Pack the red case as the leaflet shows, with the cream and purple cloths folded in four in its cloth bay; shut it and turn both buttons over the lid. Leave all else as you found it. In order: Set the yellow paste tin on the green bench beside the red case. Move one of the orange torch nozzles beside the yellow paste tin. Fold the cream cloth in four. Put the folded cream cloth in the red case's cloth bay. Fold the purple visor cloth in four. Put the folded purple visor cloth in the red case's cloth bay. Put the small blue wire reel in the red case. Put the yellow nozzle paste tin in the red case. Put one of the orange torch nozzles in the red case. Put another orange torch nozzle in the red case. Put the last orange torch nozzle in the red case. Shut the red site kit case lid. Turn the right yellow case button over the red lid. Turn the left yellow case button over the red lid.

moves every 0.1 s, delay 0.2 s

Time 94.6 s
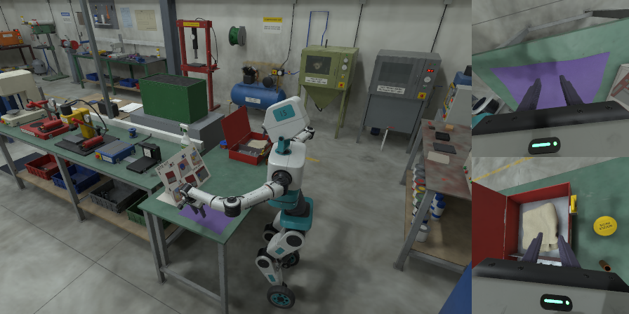C530 R563773804488586550574541447040e638728739 L443793579519594529416500554050e493727519

R474499456494499500500e485501510
R472501452493499501500e482498511
R472501451493499501500e481497511
R472502450493498500500e478496513 L501500500
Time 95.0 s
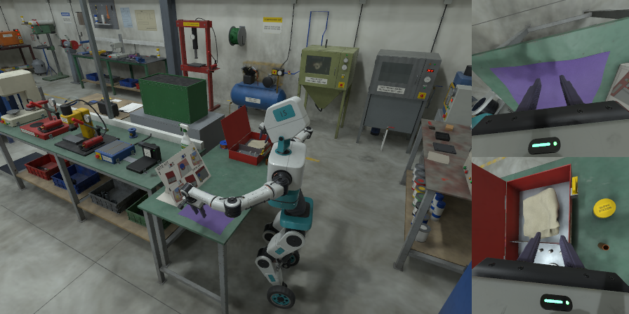C530 R555770789487589544575538445050e634728742 L443793579518594529416499554050e494727518

R472503450492498500500e475495513
R473505450492499500500e473497512
R473505450493499501500
R474506450493498501500
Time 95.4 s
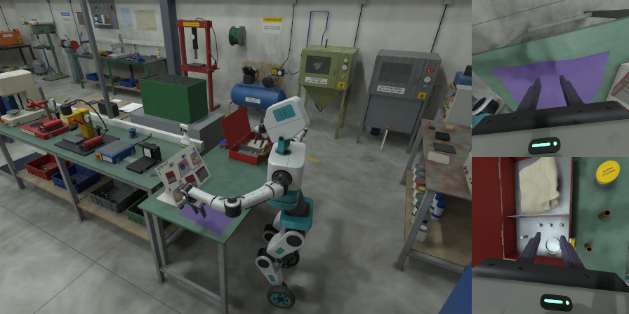C530 R542771768486593535576533443050e625726747 L443793579518594529416499554050e494727518

R474506449492498501500
R475507449492498501500
R475508449493498501500
R476509449493499501500
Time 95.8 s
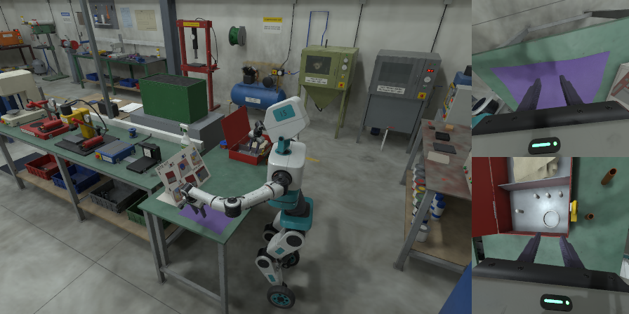C530 R530774746484596525577527442050e611725752 L443793579518594529416499554050e494727518

R476509449493499500500e460494503
R476509449492498501500
R476509450493498501500
R477510449493498501500
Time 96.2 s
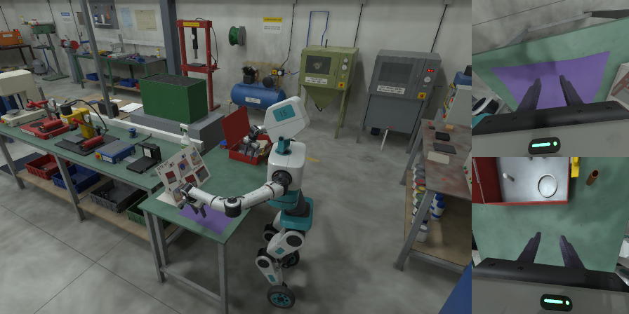C530 R520777723484598515577522441050e593723755 L443793579518594529416499554050e494727518

R476509449493498501500
R476509449492498501500
R476509449492498501500e458499485
R477508450493498501500e459501483
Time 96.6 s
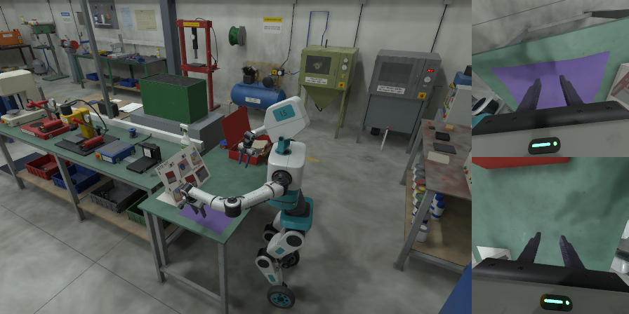C530 R509782701482598505579517441050e572722752 L443793579518594529416499554050e494727518

R476508450494498501500e459504480 Le500503500
R476509449493498501500
R476508450493498501500
R475506450493498501500
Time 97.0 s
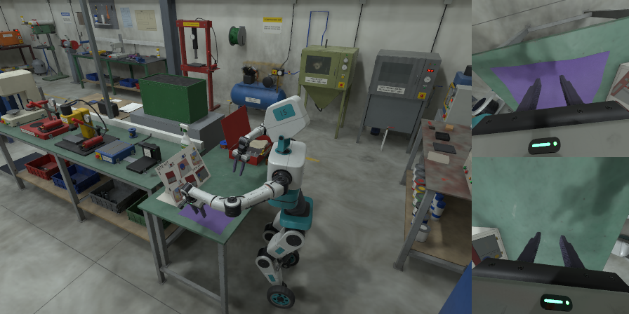C530 R499785679482598494580511442050e553723745 L443793579518594529416499554050e494727518

R475507450494498501500
R475507450494498501500
R476507450494498501500
R475508451494498501500e476507468
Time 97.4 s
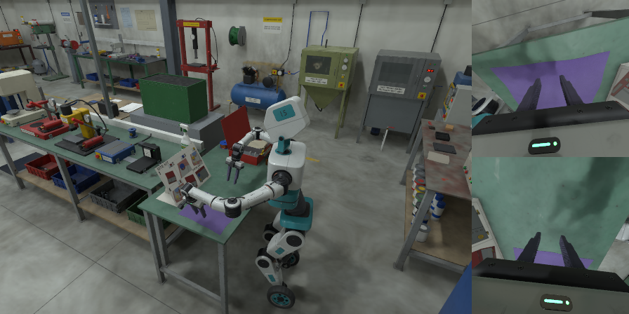C530 R488789657482597484582506443050e537727732 L443793579518594529416499554050e494727518

R476508453494498501500
R479508459495499501500
R483507468496499501500
R490504482497499502500
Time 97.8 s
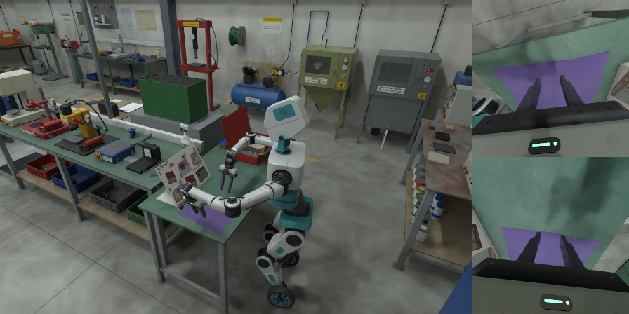C530 R477792635483595476584501445050e525730717 L443793579518594529416499554050e494727518

hold
R499500501
hold
hold
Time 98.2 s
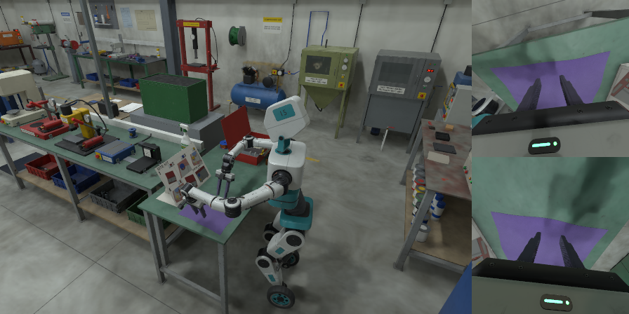C530 R473794626482594472584500446050e522732710 L443793579518594529416499554050e494727518

hold
R499511499 L498512498
R499521497 L496523497
R499523497 L496526497500501499500
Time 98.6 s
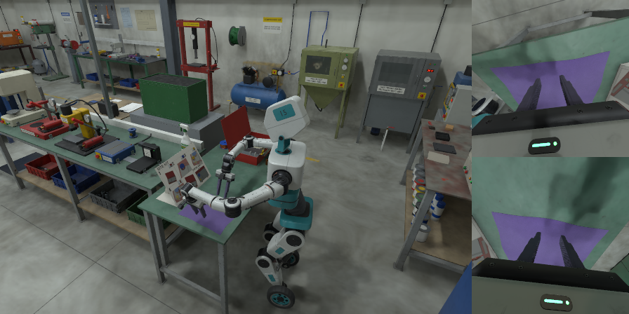C530 R473795626481594472584500446050e522732711 L443793579518594529416499554050e494727518

R499518498499501500500 L497520498
R500514499 L499516499
R500511500500500500492 L500513499500499500492
R500507500 L500509499
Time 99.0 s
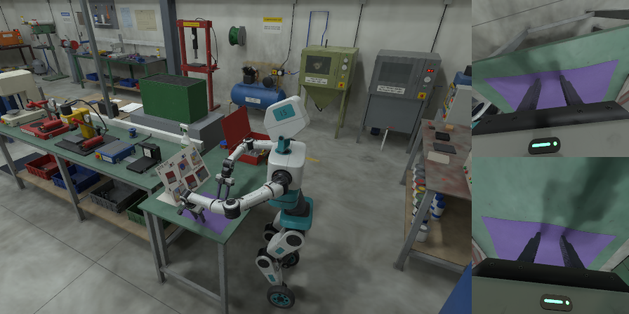C530 R472804625482594471584499445050e522737710 L442803578519594529416500555050e493731520

R500508501500500499490 L500509499499500500490
L501509499499500500490
R500507501501500499500 L501508498499500499490
R501508500501500499490 L501509498500500499490
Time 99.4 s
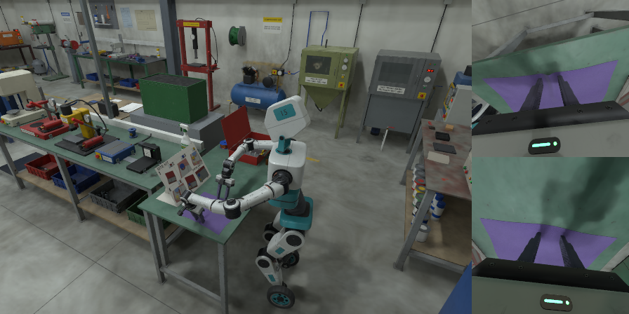C530 R472804625481594470584500445041e522738710 L442804578518594529416499554038e493732520

R501508500501500499490 L500509499500500500490
R501508501501500499490 L501509498499500500490
R501507501501500499490 L500508498499500499490
R500508501501500499490 L500509498499500499491
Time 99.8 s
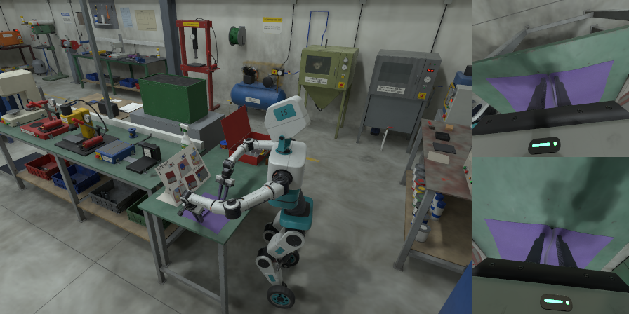C530 R472804625481594471584500445023e522738710 L442804578518594530416499554018e493732520

R500508501501500499490 L500509499499500499494
R500508501501500499494 L501509498499500499495
R500507501500500499494 L501508498
hold
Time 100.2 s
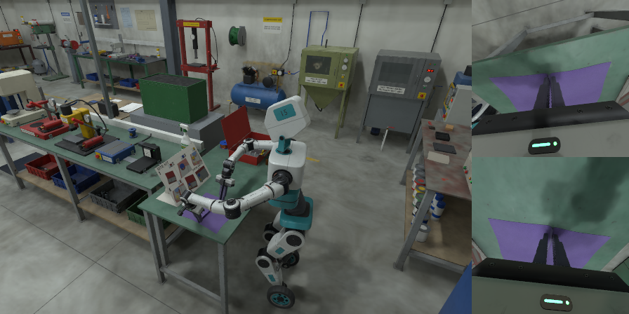C530 R472804624480594471584500445006e522738709 L441804578518594529416499554005e493732521

R500507502501500499500
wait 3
R500506501 L501507498
R500499501 L501500498
R500491502 L501492498
R500484500500500500495 L501485499500500500500
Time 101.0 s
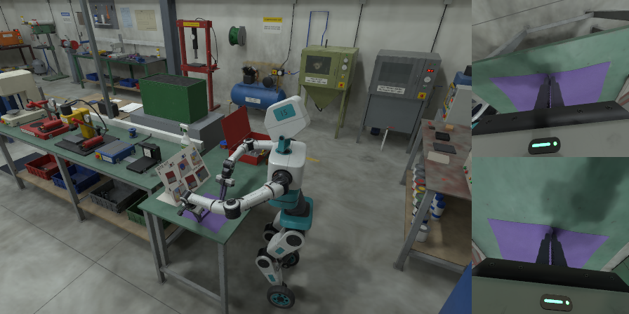C530 R472804624481594471584500445006e522738710 L441804578518594529416499554004e493732520

R500482500500500500500 L500482500
R500490500 L500489500
R500497500
hold
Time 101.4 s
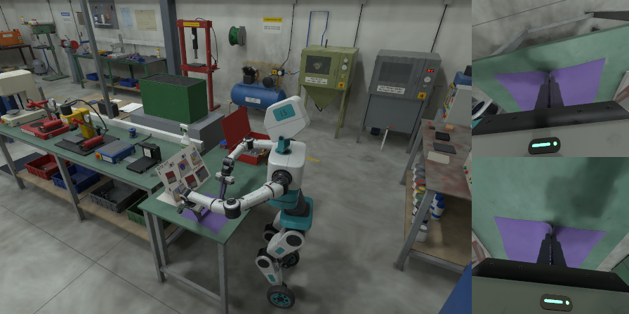C530 R472799625481594471584500445003e522735710 L442799578519594529416500554003e493730520

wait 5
R500501500
hold
hold
hold
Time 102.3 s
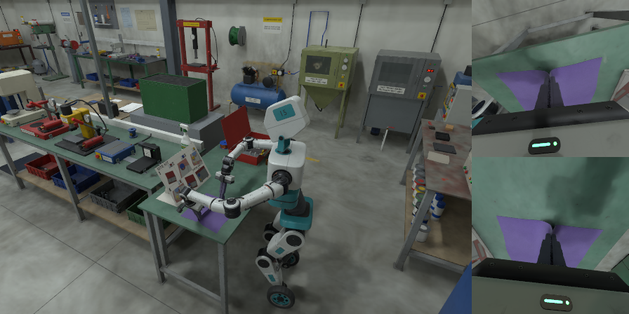C530 R472798625482594471584500445002e522735710 L442798578519594529416500554003e493729520

R511489503 L510489503
R521477506 L521477506
R527469508 L528469508
R530467509 L530467509
R531466509 L531465510
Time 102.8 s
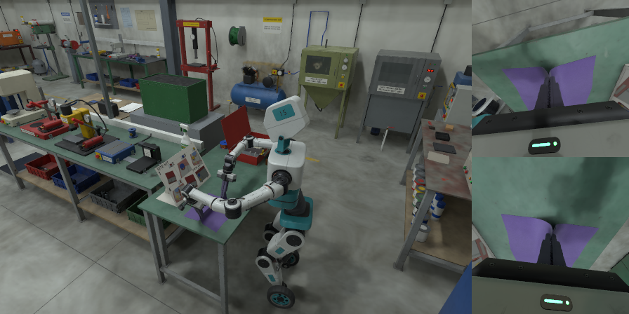C530 R476793626481594471584500445002e523732713 L446793579519594529416500554003e495728517

R532465509 L531464510
R532465509 L531465509
R531465510e510478513 L531466510
R528467512 L528468512e504487497
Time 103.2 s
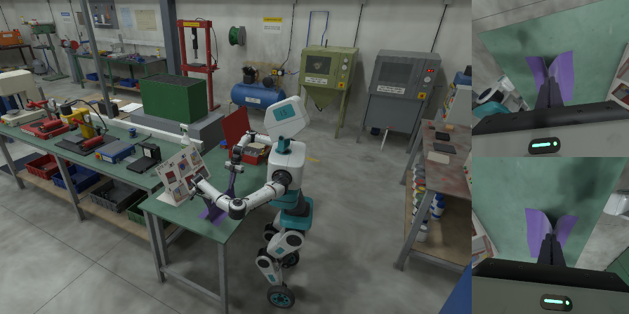C530 R490778630481594471584500445002e527725720 L459778583518594529416499554003e500723511

R522472515 L522472515
R504490517 L504489517
R485509518 L485509518
R475518517 L475519517
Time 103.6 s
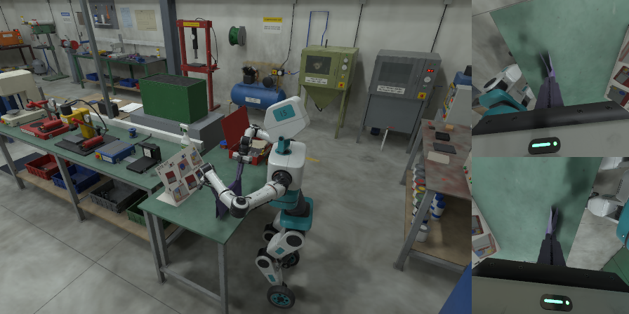C530 R502764635481594471584500445002e532716726 L471764588518594529416499554003e501718509

R475519516 L475520516
R477520515 L477520515
R477521515 L477521515500500501500
R476522515 L476522514
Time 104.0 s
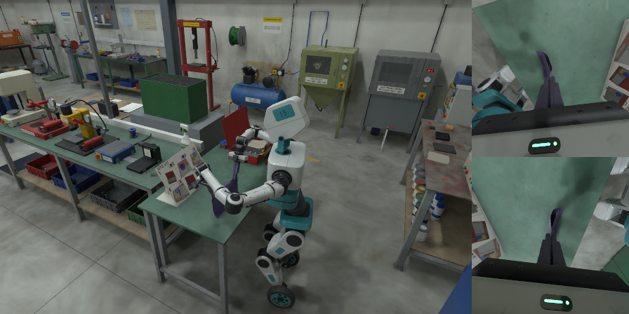C530 R494770643482594471584499445002e534721730 L463770596519594529416501554003e495719517

R477522514 L477522514
R478522514 L477522514
R478522515 L478522514
R477522515 L478522514
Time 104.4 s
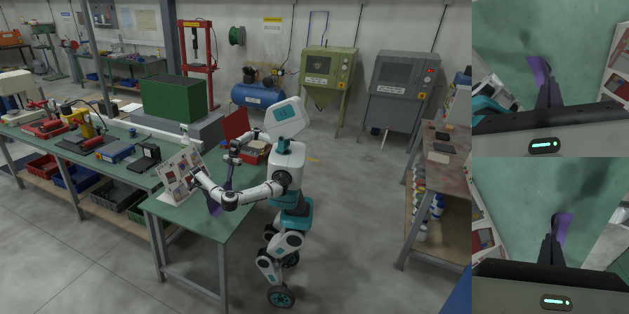C530 R483779649482594471584499445002e536727731 L453779602519594529416501555003e489723526

R478522514 L477523514
R478522514 L477522514
R477522514 L477522514
R478522514 L477522514
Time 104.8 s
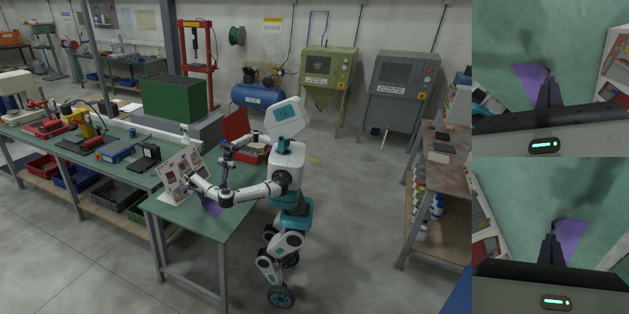C530 R473790656482594471584499445002e536733731 L442790609520594529416501555003e484728541

R478521514 L478522514
R480520514 L479520514
R483517512500500501528 L481517512500500501527
R490511507 L489510506
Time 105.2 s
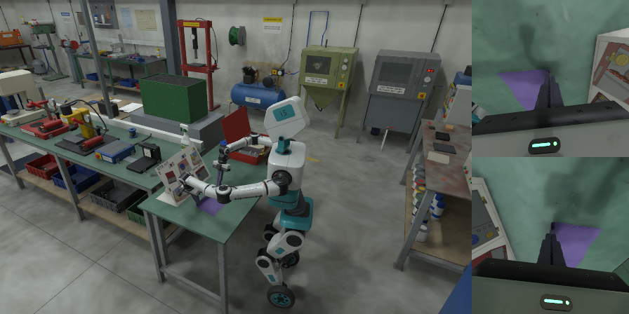C530 R464799662482594471584499445002e535737729 L434799615520594529416501555003e482731552

L496503501
hold
L499500500
hold
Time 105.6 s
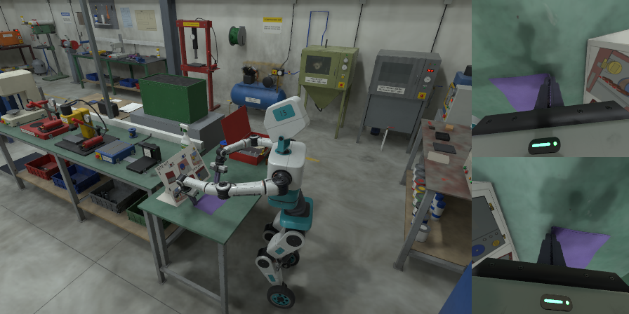C530 R459804665482594471584499446006e534739727 L429804618519594529416500555013e481734562

R500497500 L500498500
R500486499 L500487500
R499475499 L500475500
R500471500 L500471500
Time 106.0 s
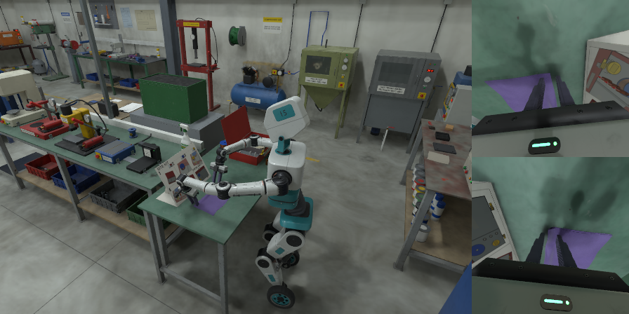C530 R459803665481594471584500445030e534739728 L429803618519594529416500555030e481733562

R500475500 L500475500
R500485500 L501485501
L501495500
hold
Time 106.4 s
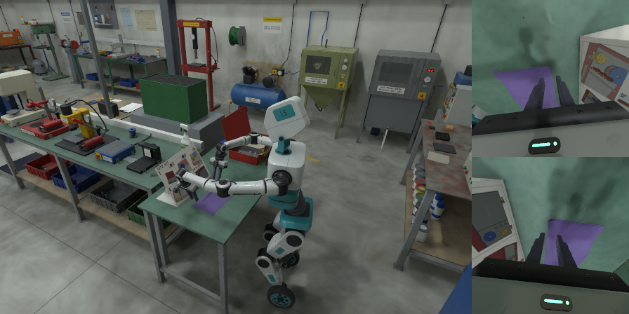C530 R459792665481594471584500445030e533734728 L429792618519594529416500555030e481728561

hold
R502496496502495499540 L508493492500499500520
R503492491504489499540 L517487483e503491459
R504494486505485500540 L526487472499498501500
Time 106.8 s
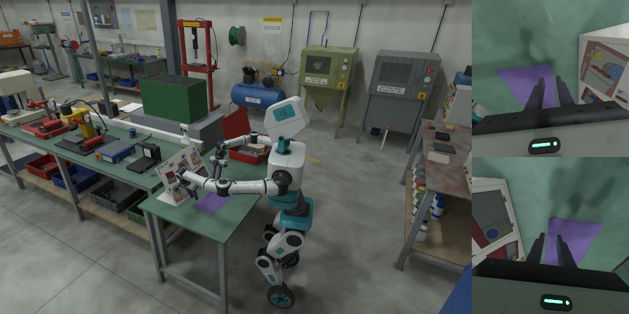C530 R459791665481594471584500445030e533733728 L429791618519594529416500555030e481728560

R505499484505483500540 L534491467499498500500
R505501485506483499540 L538491465499498500500
R504501485506482499540 L539490464500498499500
R504501485506482500500 L539488464500498499500
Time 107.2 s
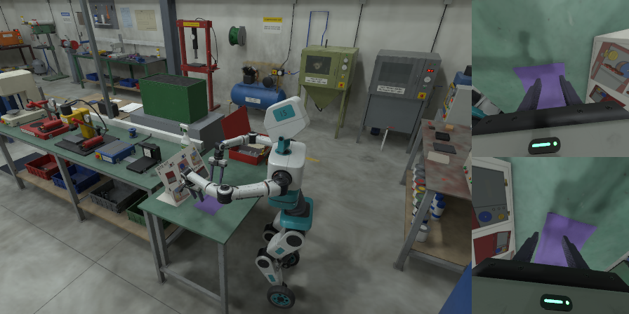C530 R461789659489596475594502467076e527730721 L441786605516595528415499552050e486724532

R504501486506482500500 L538488464499498499500
R504501487506482501500 L538488464499498499500
R504502487506482501500 L538487464499498499500
R504501486506482501500 L538486464499498499500
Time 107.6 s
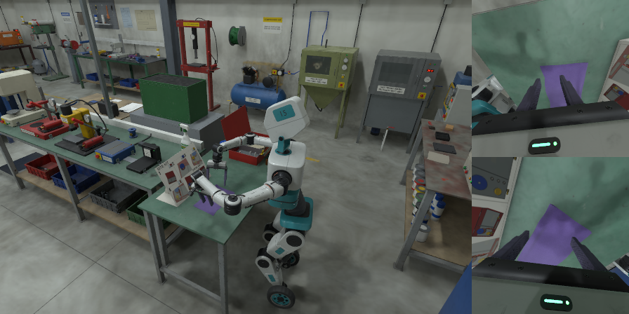C530 R463789653495598481600503491111e523729715 L456781592515595528413499549050e495723516

R503501486506482501500 L538486464499498499500
R502501487506483501500 L537486464499498499500
R503501487506483501500 L534486465499498499500
R503501487505482502500 L530489470499498499500
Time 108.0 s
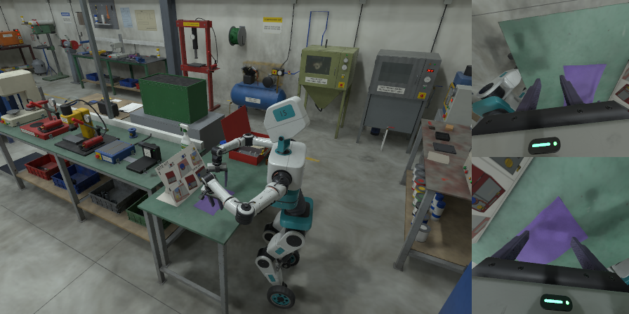C530 R464790647498599489598504519111e520727707 L472776576513595527411499546050e511723500

R502501487505482502500 L525493476
R502500487505482502500 L515497486
R502500486506482503500
R502500485506482503500
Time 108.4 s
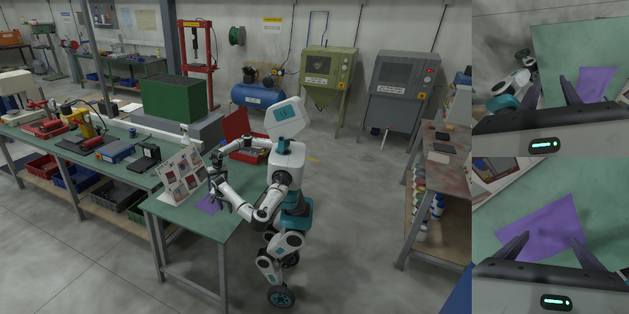C530 R465791641498600496589504545111e517726700 L485771563512596527410499543050e526723491

R502500485505482502500 L500500500500499500500
R501500485505483502500
R501500485505483503500 L500500500500500500500
R500502486504484503500
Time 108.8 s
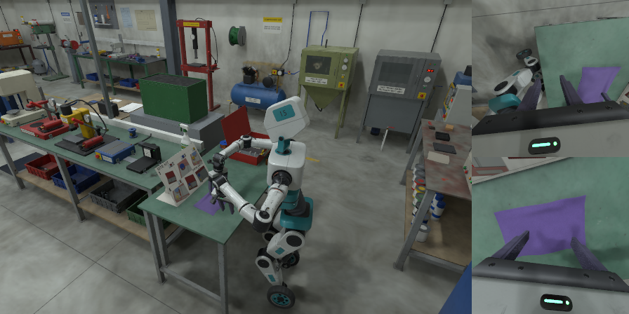C530 R466791635494600504573502568111e515724693 L486771561513596527410500543050e528723490

R500503489503487503500
R501502493502492502500
hold
hold
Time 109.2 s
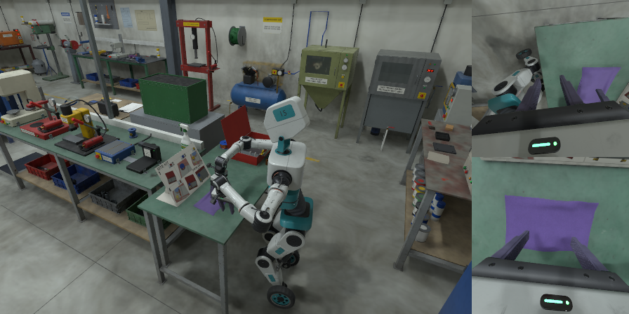C530 R466791629488599508555500583111e514723687 L486771561513596527410500543050e528723490

hold
R499514501
R498527501499500500500
R499530501
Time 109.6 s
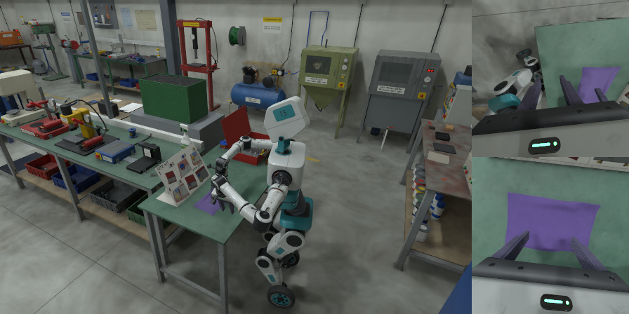C530 R466791629487599509553499585111e514723687 L486771561513596527410500543050e528723490

R499525501499500500500
R500519500
R500514500500500500489
R500508500500500500500
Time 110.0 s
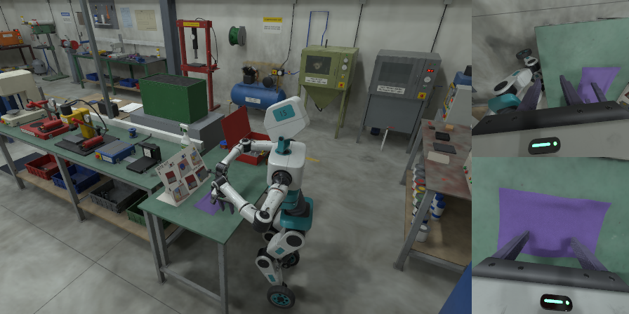C530 R466803629487599508553500585111e514729687 L486771561513596527410500543050e528723490

R500509500499500500490 L499500500
R500508500
R500508500500500500490
R500508500500500500490
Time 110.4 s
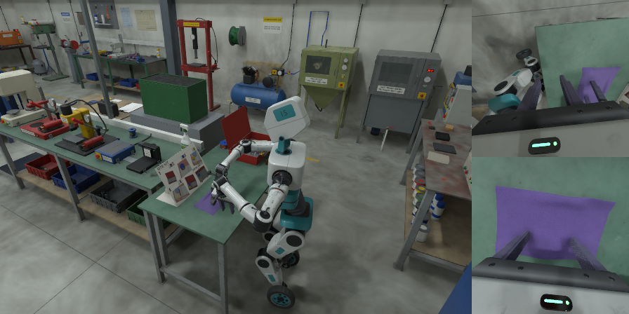C530 R466805629488599508553500585100e515730687 L486771561512596527410500543050e528723490

R500509501499500500490
R500508500
R500508500500500500490
R500508500500500500490
